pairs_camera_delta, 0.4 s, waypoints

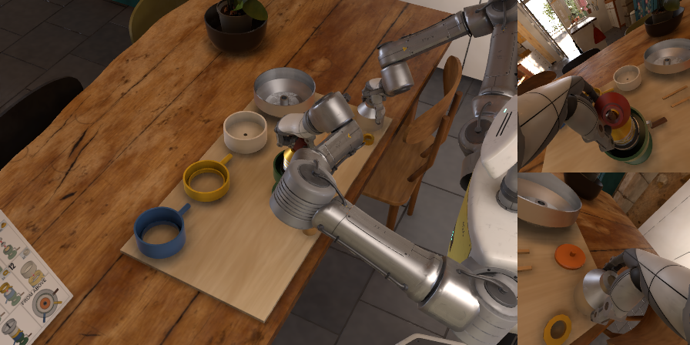R 353 -193 2020, 1 69 72, -18 -71 68, 78, tips 11 5 134, 26 100 136, 7 99 135, -11 47 60. L 98 -70 1700, 7 59 80, 87 35 -34, 24, tips 15 -23 122, 17 -78 124, 7 -47 80, -11 -44 71. Base. Camera 1396, -1 -69 -72

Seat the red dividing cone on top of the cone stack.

R: position x=+0 y=+0 z=+0 grip=-15 thumb thumb_x=-1 thumb_y=+21 thumb_z=-1 index index_x=-1 index_y=-9 index_z=+1 middle middle_x=-1 middle_y=-10 middle_z=-1 ring ring_x=+0 ring_y=+0 ring_z=+0 | L: position x=-5 y=+0 z=-3 rotation rx=+1.9 ry=-9.2 rz=-1.6 grip=+5 thumb thumb_x=+0 thumb_y=+2 thumb_z=+0 index index_x=+0 index_y=-3 index_z=+0 middle middle_x=+0 middle_y=+0 middle_z=+0 ring ring_x=+0 ring_y=+0 ring_z=+0 | base forward=+0 left=+0 turn_left=+0.0
